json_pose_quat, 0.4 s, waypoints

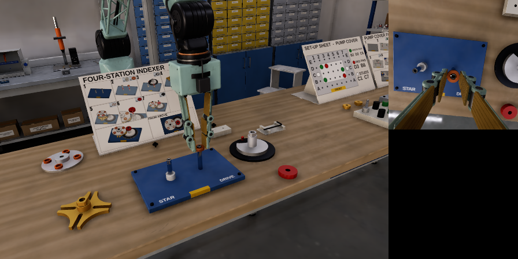R 808 95 113, 0 0 -100, 0 100 0, 31. Camera 1469 -189 494, -84 34 -43, 41 91 -6
{"arm": {"position": [0.808, 0.095, 0.113], "rotation": [0.002, -0.001, -1.000, -0.001], "gripper": 0.031}}

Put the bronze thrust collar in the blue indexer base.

{"arm": {"position": [0.807, 0.094, 0.079], "gripper": 0.020}}
